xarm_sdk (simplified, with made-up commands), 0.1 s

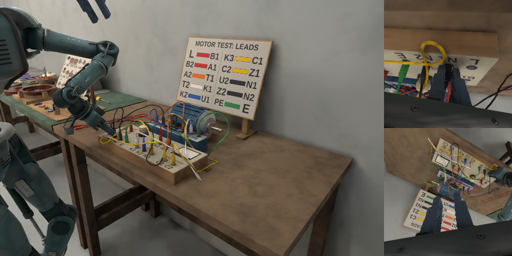R 427 -194 469, 35 34 -87, -93 19 -31, 20. L 365 107 65, 58 31 -75, -46 89 1, 11. Base. Camera 556 -858 456, 11 92 -37, 99 -11 0
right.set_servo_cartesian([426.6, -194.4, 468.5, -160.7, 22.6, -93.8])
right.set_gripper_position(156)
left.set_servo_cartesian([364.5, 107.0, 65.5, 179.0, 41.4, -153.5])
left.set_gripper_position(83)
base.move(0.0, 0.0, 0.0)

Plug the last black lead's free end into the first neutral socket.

right.set_servo_cartesian([426.3, -194.6, 468.5, -160.7, 22.6, -93.8])
left.set_servo_cartesian([363.3, 106.0, 65.5, 179.2, 40.7, -153.4])
left.set_gripper_position(160)
base.move(0.0, -0.1, 0.0)
